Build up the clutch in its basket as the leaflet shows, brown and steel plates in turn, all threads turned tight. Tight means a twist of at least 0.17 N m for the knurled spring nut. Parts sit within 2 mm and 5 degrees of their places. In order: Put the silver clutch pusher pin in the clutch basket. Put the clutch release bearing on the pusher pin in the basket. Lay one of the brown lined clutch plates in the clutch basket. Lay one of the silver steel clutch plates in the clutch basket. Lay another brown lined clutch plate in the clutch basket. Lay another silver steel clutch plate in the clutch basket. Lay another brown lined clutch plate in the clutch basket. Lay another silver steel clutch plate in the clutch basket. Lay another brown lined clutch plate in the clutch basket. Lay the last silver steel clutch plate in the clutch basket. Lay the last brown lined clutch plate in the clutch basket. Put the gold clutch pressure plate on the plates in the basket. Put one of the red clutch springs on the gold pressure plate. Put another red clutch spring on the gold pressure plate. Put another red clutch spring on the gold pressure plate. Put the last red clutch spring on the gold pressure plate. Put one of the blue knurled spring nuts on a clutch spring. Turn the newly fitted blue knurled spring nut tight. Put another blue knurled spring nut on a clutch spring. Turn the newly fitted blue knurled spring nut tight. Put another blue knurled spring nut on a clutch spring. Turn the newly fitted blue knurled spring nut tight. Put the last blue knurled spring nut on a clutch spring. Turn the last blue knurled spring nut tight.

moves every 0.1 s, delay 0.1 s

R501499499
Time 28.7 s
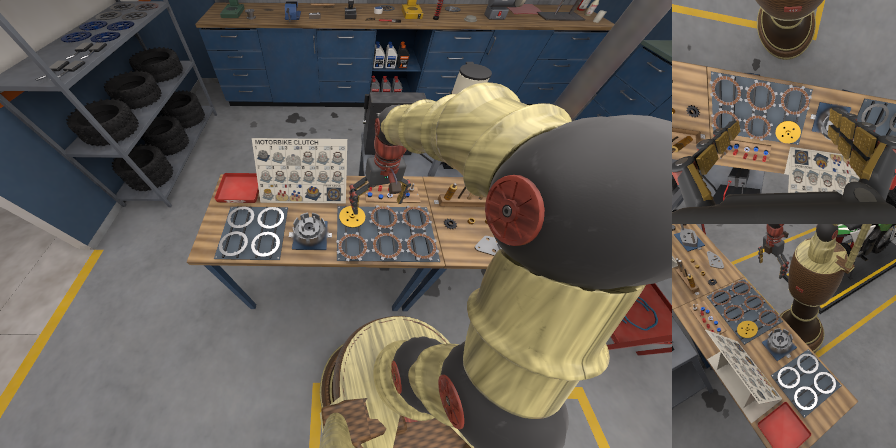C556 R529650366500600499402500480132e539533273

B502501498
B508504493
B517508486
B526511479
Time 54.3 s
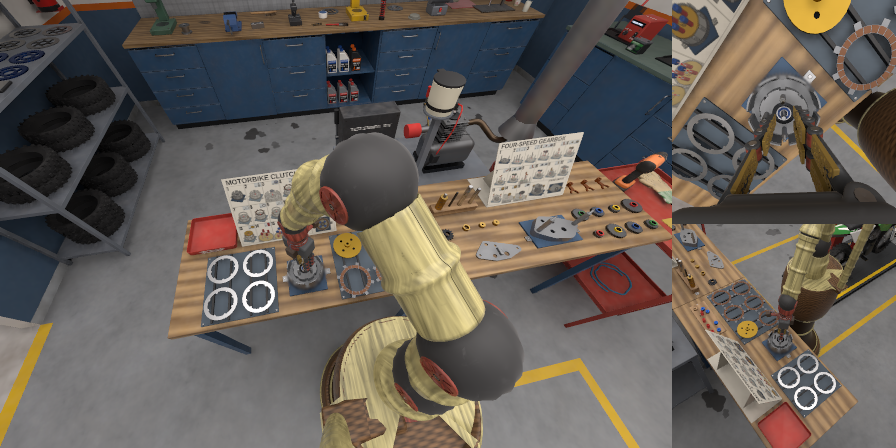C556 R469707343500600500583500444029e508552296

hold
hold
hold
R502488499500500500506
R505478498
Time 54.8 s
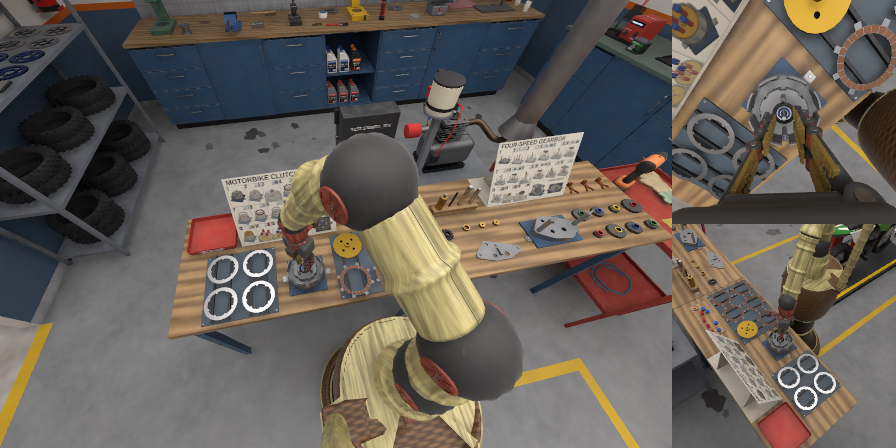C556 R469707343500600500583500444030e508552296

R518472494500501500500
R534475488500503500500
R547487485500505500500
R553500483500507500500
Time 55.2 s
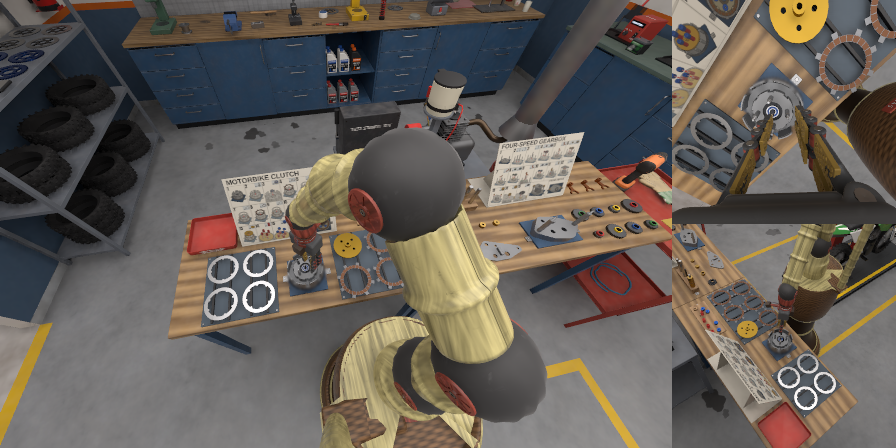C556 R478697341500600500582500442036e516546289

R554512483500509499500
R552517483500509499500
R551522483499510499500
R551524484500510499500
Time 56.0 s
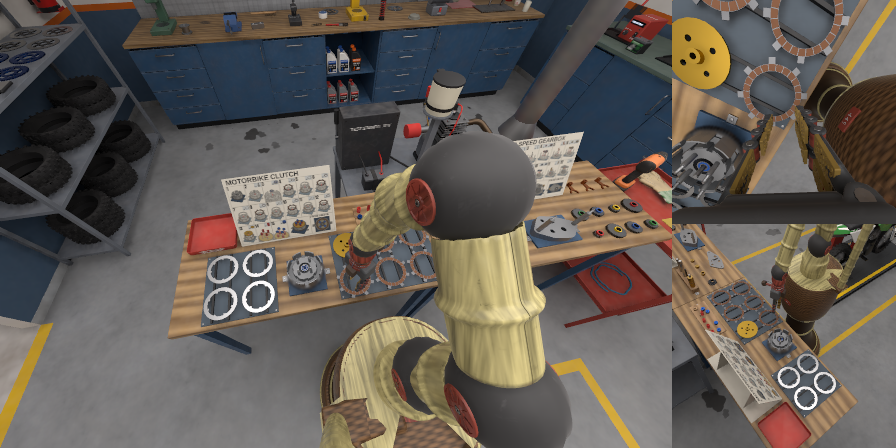C556 R518713328499600499564500424036e530546289

R524519492501504499500
R511516496
R503510499
R501503500500500499500
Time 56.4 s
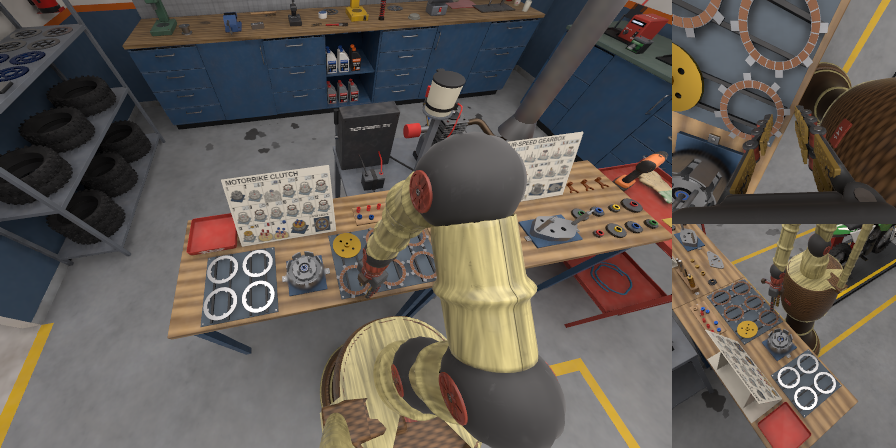C556 R526720325499600500561501420036e533551294

R501499499
hold
hold
hold
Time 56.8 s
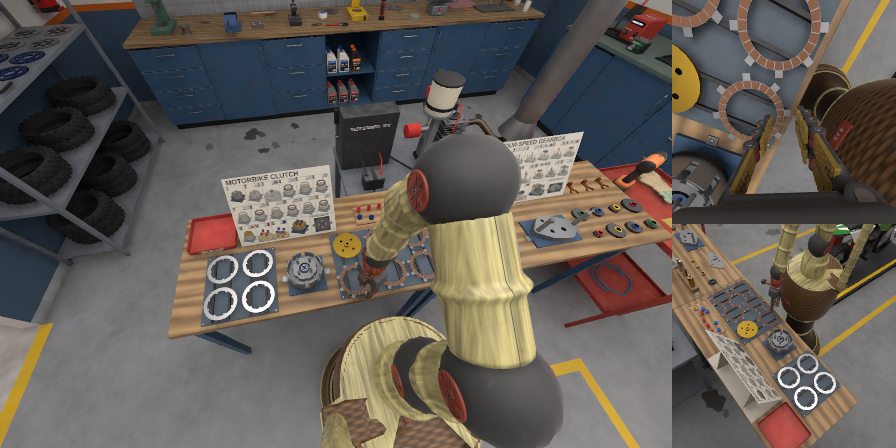C556 R526721325500600500561500421036e533551295

R501504500500501500500
R501510500
R501514499
R501513500
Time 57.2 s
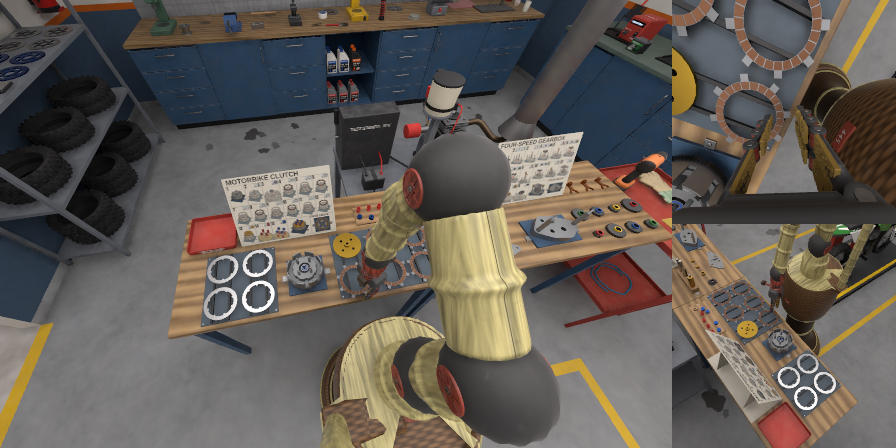C556 R526724325500600500560500420036e532553298

R501510499
R501507499
R501503499
hold
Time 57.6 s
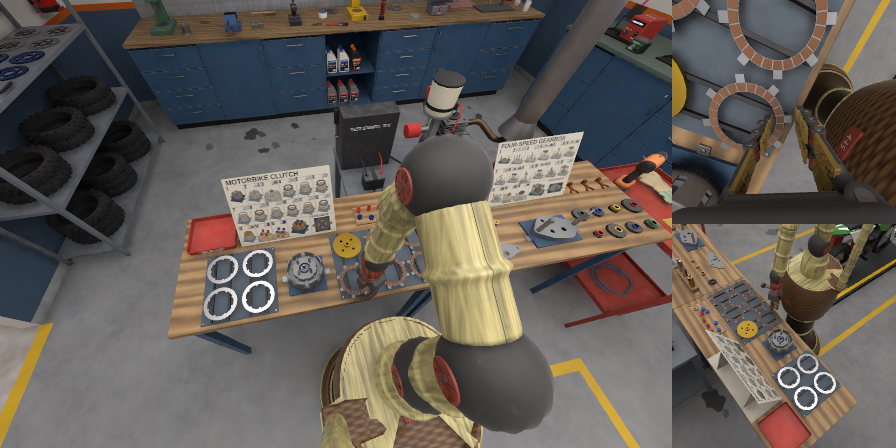C556 R526728325500600500560500420036e531557302

R501499499
hold
R501499500500500500485
hold
hold
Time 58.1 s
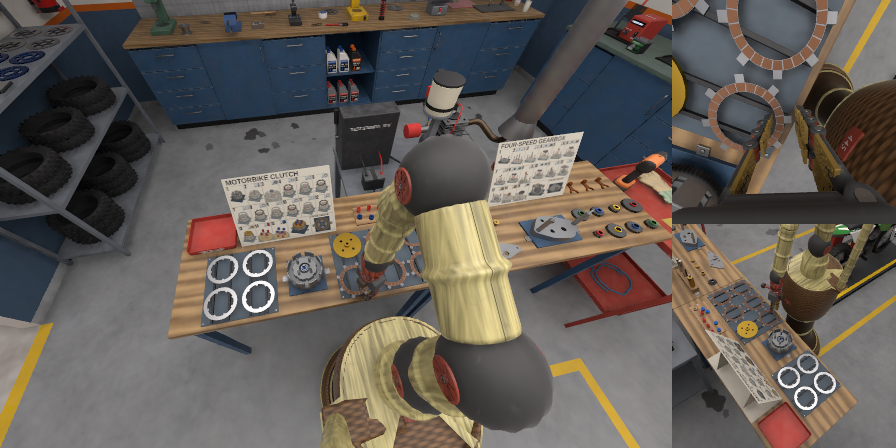C556 R526728325500600500560500420036e531557303

hold
hold
hold
hold
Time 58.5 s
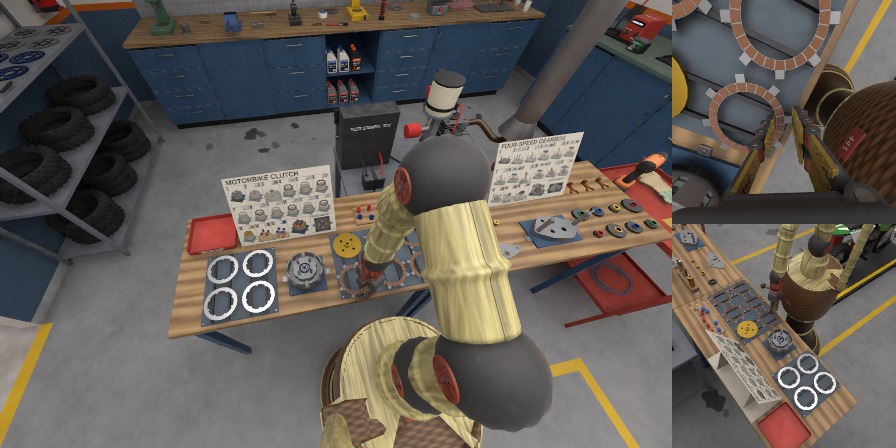C556 R526728325500600500560500420026e532557302

hold
R502497498500500500492
R502489498
R501478499500501500500
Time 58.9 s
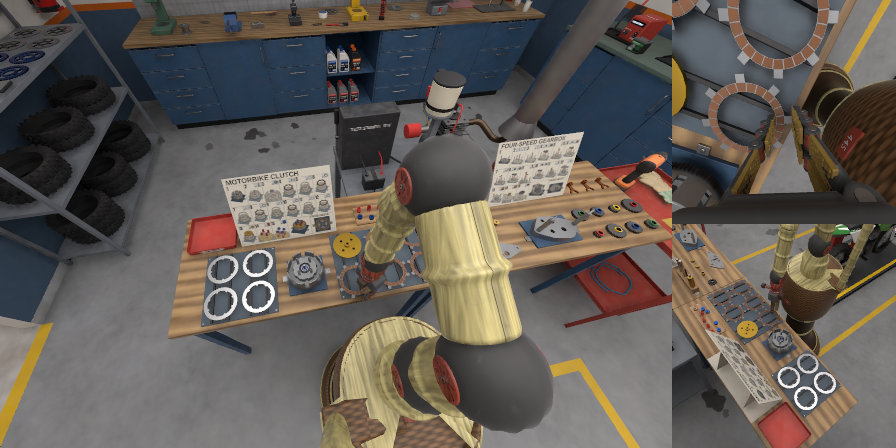C556 R526728325500600500560500420025e532557302

R495465500500503500500
R488456500500504500500
R480451501500507500500
R472453501499509500500
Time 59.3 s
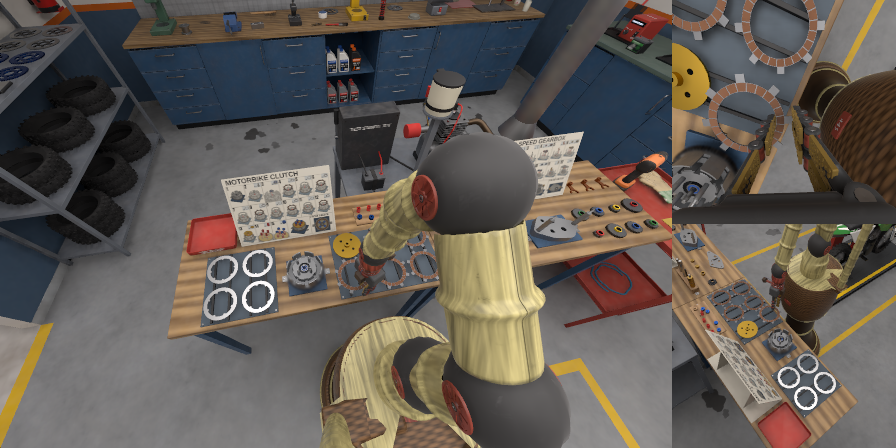C556 R523713325500600501557500418025e532548290

R463460502499511501504
R456468503499512501500
R450479503499513501500
R447488503499513502500
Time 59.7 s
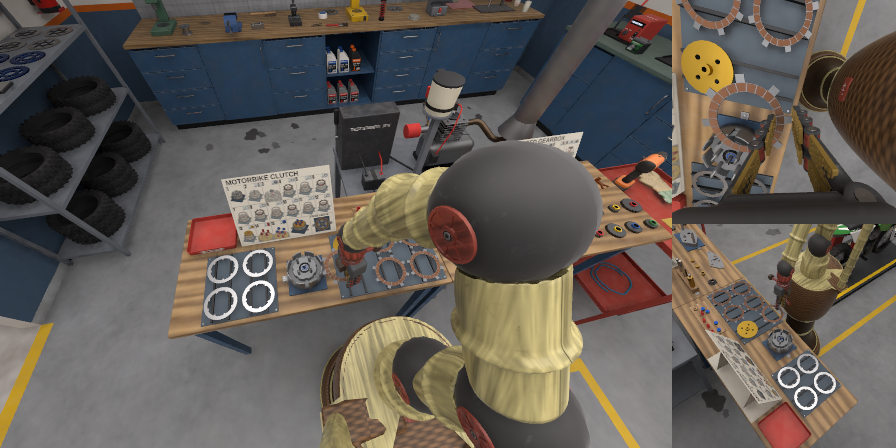C556 R507698327501600501542500409025e531540278

R445495502499512502500
R445498502499512502500
R446503502500511502500
R450509502500509502500
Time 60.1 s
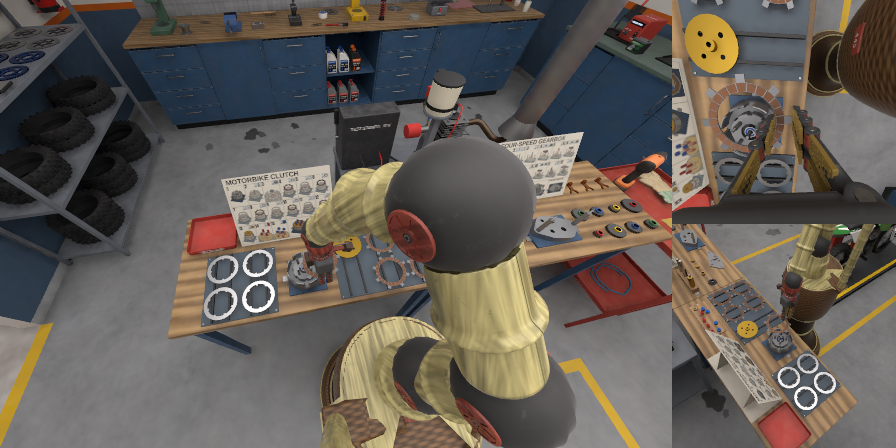C556 R485697328502600500526499403025e523541280

R463520501
R479528501
R492527500
R499519499
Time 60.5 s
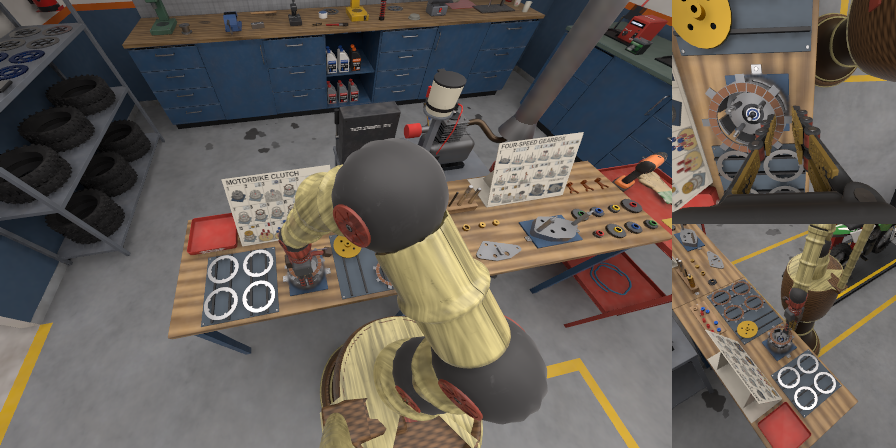C556 R473706329501600500520499402025e512547287

R501509499
hold
hold
hold
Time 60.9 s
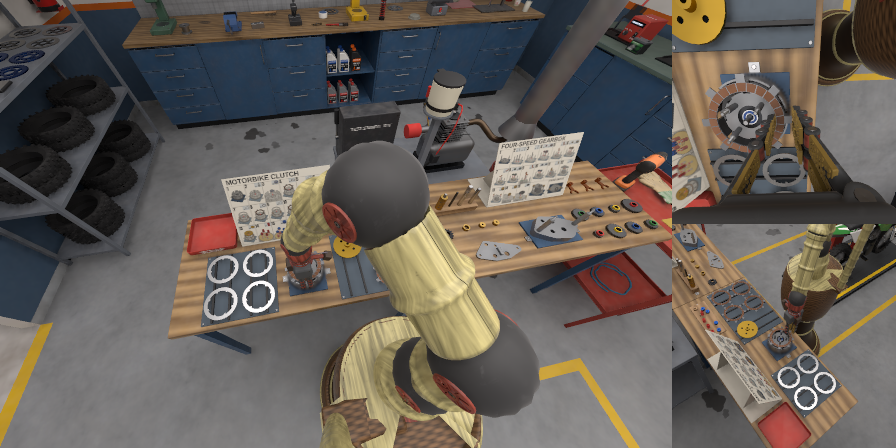C556 R472710329500600500520500402025e509550290

R501502499
R501505499
R501507499
R501505499
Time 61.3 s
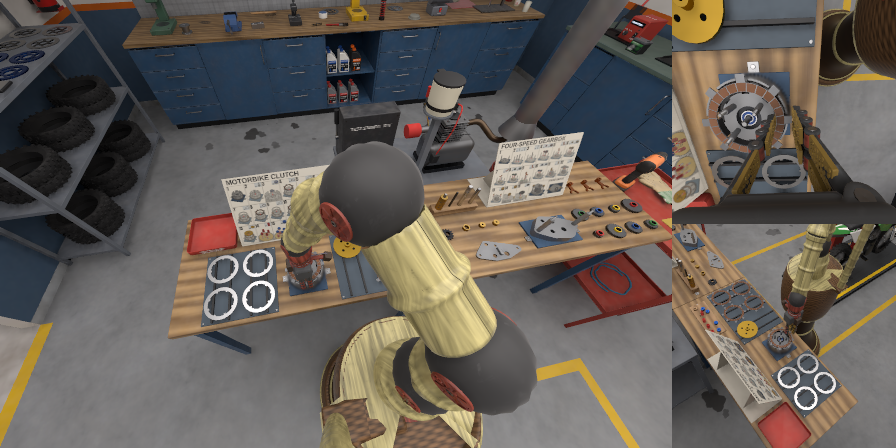C556 R472711329500600500520500402025e508551291

R502502499
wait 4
R501499499500500500510
R501499499500500500508
hold
hold
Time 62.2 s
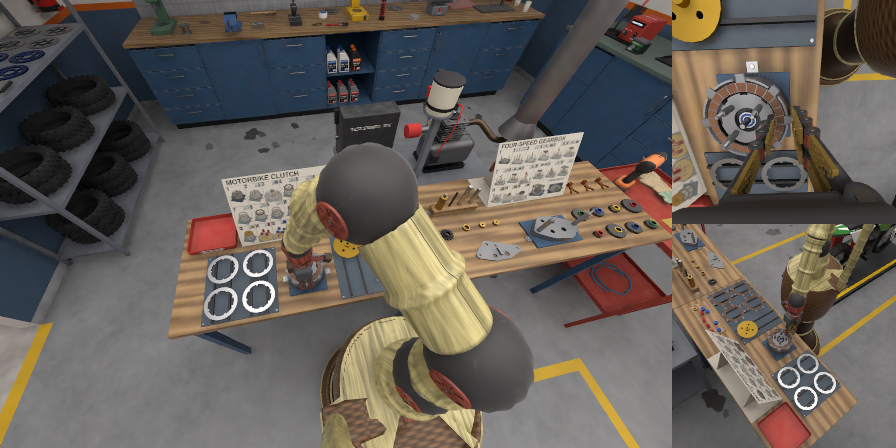C556 R472713329500600500520500402025e507552292

hold
hold
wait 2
R501498499
hold
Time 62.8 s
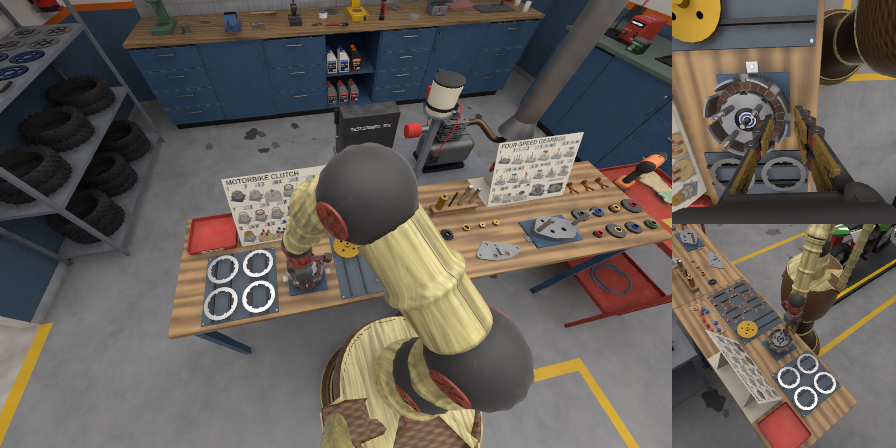C556 R472713329500600500520500402033e507552292

hold
hold
R502488499500500500540
R500476499500500500540
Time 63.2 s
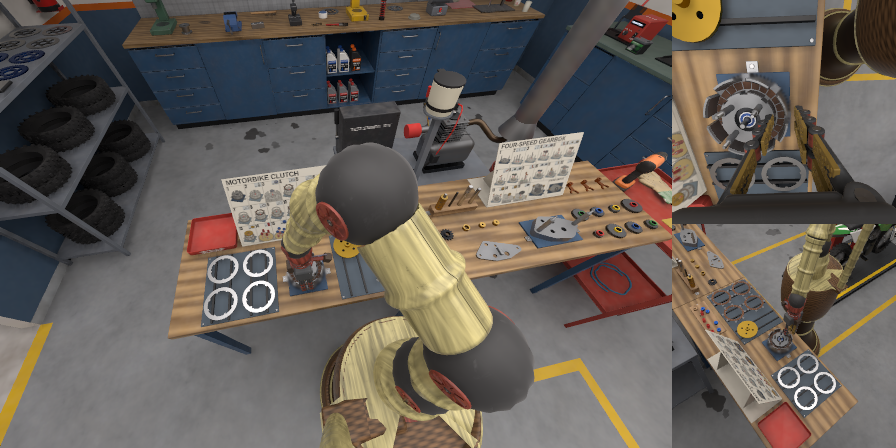C556 R472713328500600500520500402033e507552292

R493462498500500501540
R483458495500500500540
R466468493500500500540
R452484490500500500540
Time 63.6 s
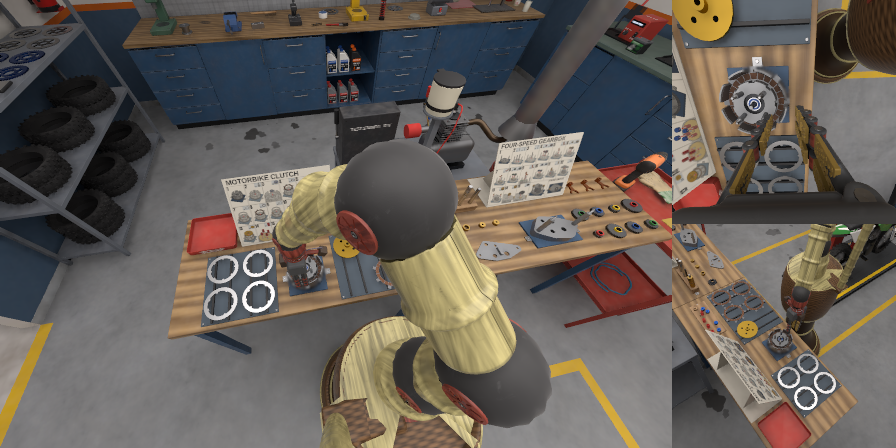C556 R467698328500600500520500402040e512545285

R444497489499500500540
R442503489499500500540
R446512489499500500540
R451522489500500501540
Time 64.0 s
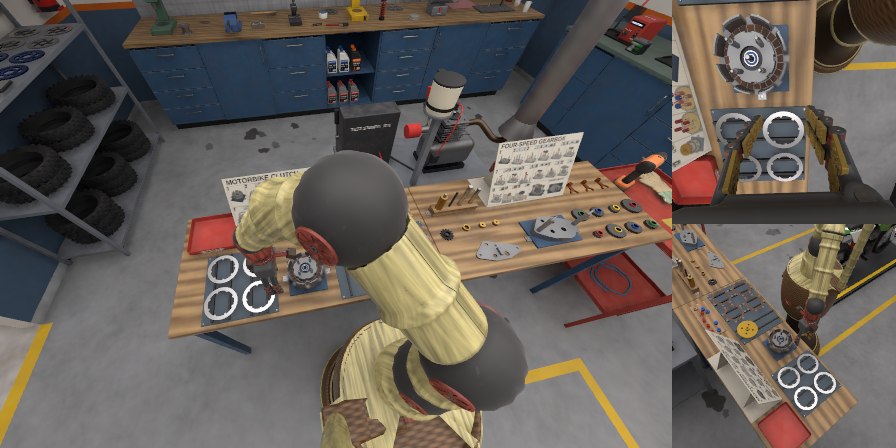C556 R445698324501600500520500402074e502548284

R460534491500500502540
R468542493500500502540
R477545494500500501536
R484542496
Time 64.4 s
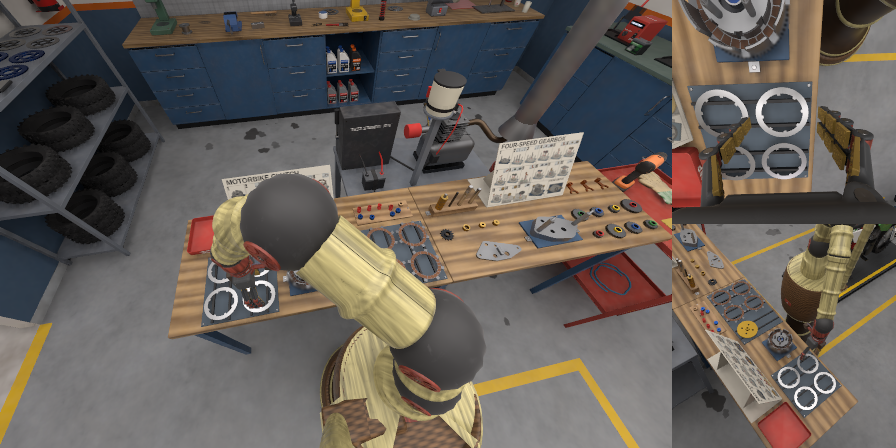C556 R429712321501600500520500402109e487558288

R492532497
R498521499
R501510499
R502503499
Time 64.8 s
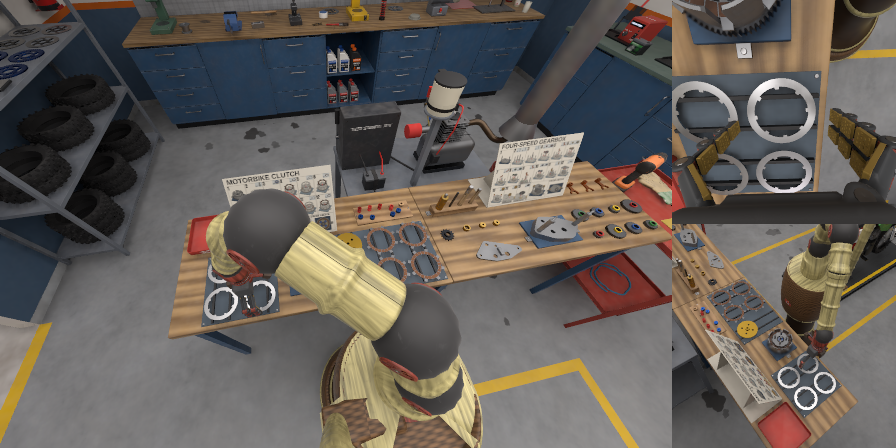C556 R426724320501600500520500402132e478568290

hold
hold
R502504501
R502509503
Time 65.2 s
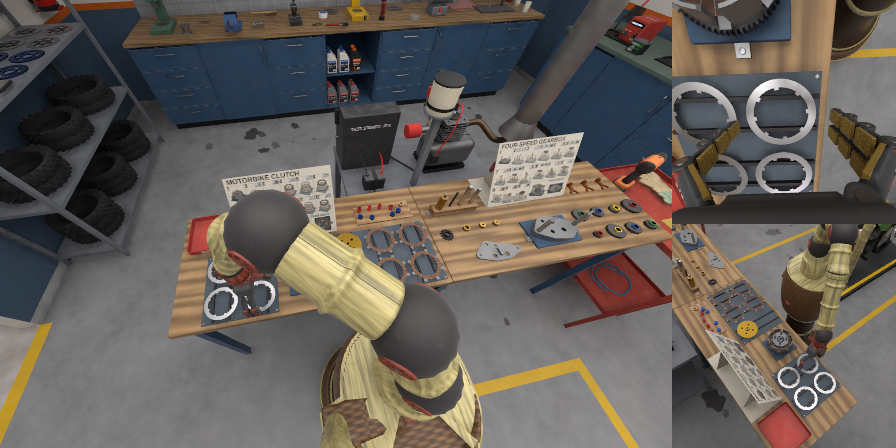C556 R425725320500600500520500402132e477569291

R503513503
R501512502
R501510500
R501507499
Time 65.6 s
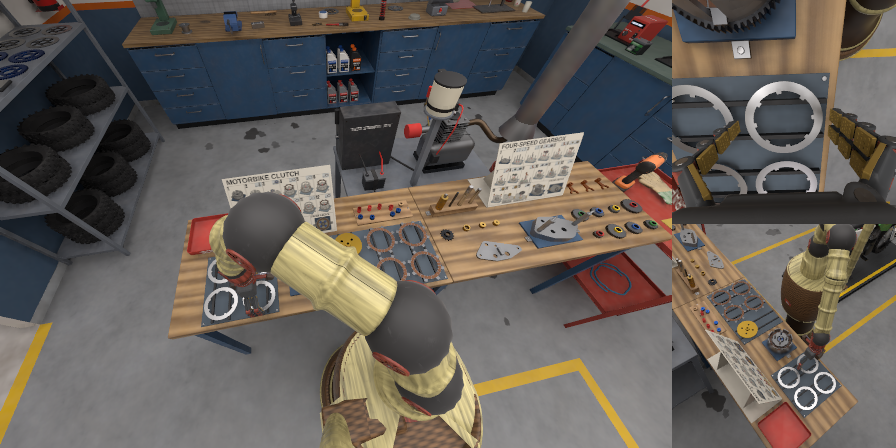C556 R426731321500600500520500402132e475572293

R502503499
hold
hold
hold
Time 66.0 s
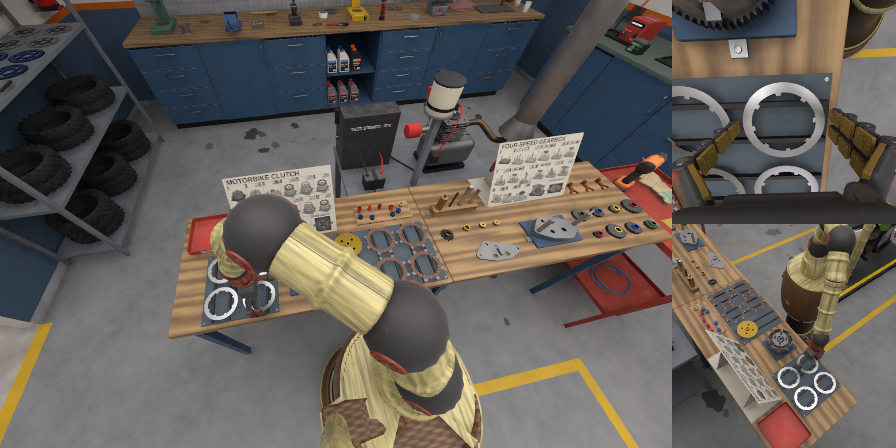C556 R426733321500600500520500402132e474574293

R501498499500500500485
hold
hold
hold
hold
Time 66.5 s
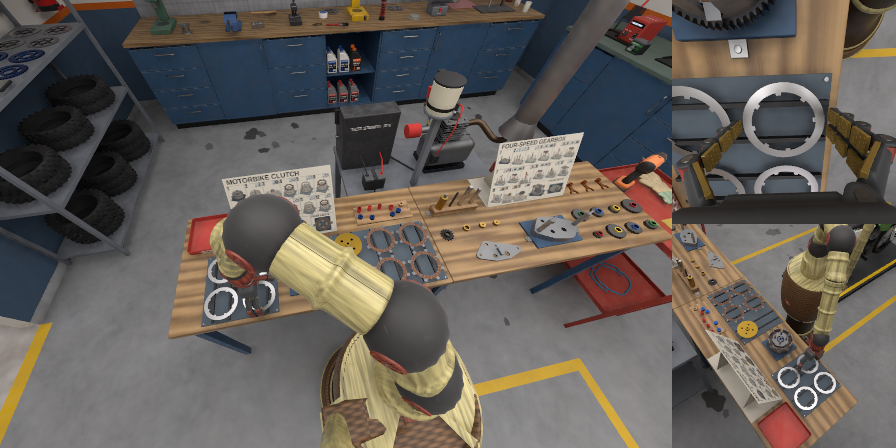C556 R426733321500600500520500402124e474574293

hold
R501497500
R501489500500500501495
R503477500
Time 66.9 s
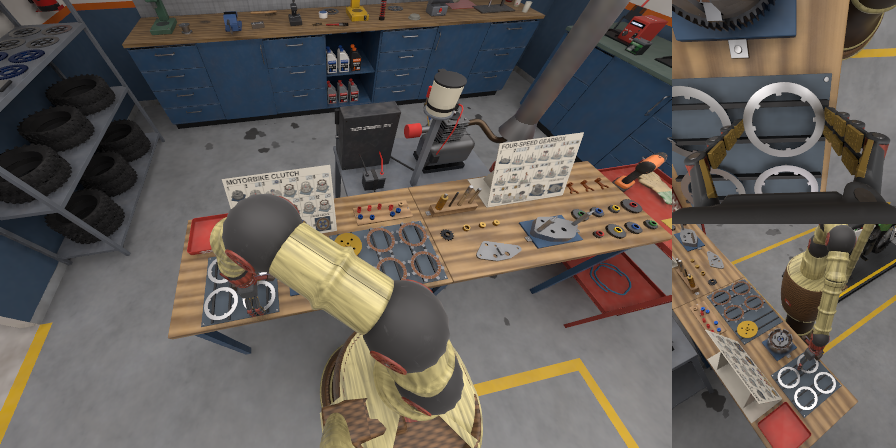C556 R426732321500600500520500402120e475574293

R510463503500501500500
R518454508500502499500
R527451513500503499500
R533454516500503499500
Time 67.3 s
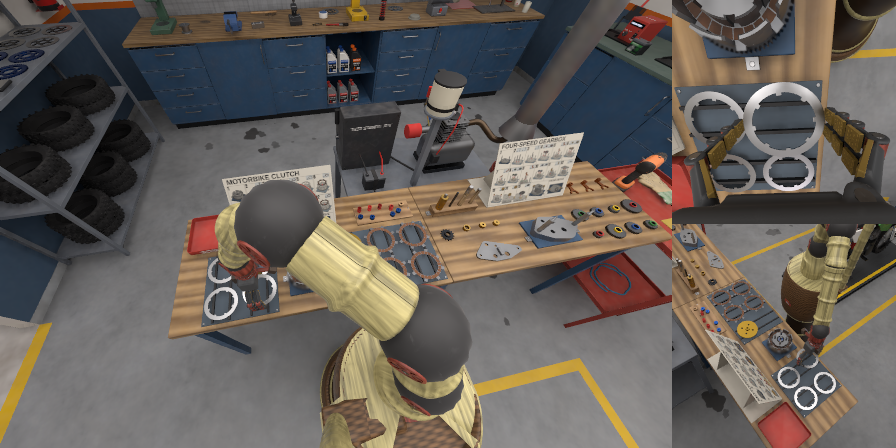C556 R431717324499600500518500402120e482564291

R539461519500503499500
R543468521500504499500
R548477524500504499500
R550486525500504499500
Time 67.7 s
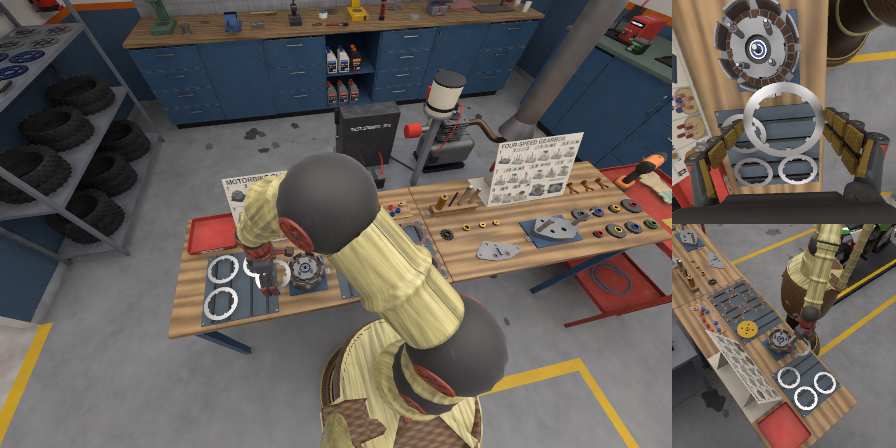C556 R446703332499600500514500401120e497553290

R552496526500504499500
R550505524
R537519518501502499500
R523530510
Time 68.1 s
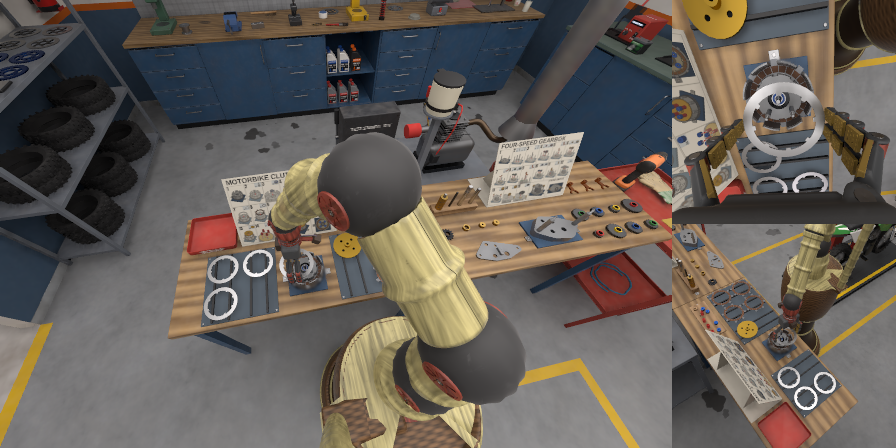C556 R465703342499600499509499400120e507550293

R510530504
R504520501
R502509499
R503502498500500500500
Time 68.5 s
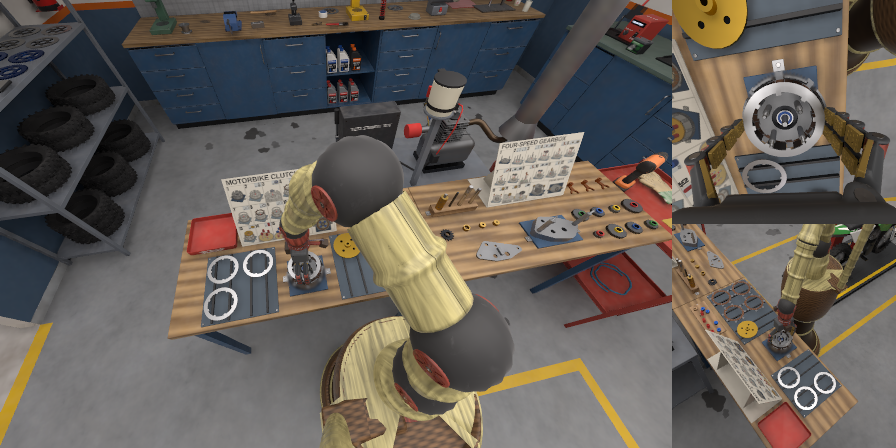C556 R469714343500600500508500400120e506555299

R502498499
hold
hold
R501500499
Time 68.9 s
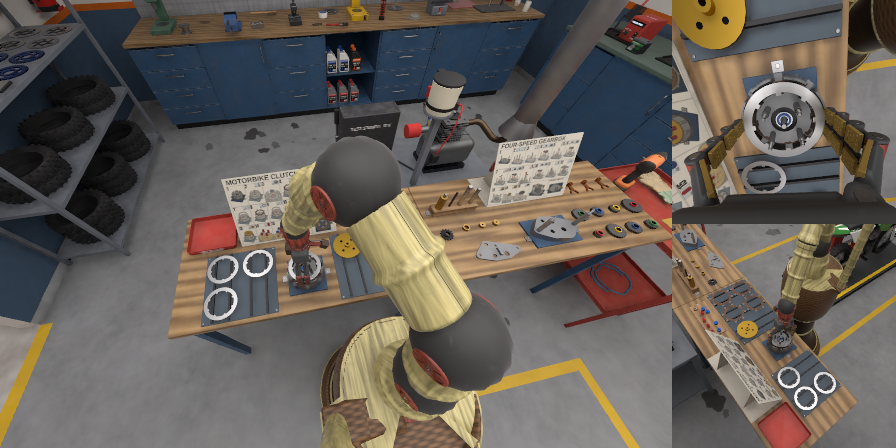C556 R469714343500600500508500400120e505556300

R501502499
hold
hold
hold
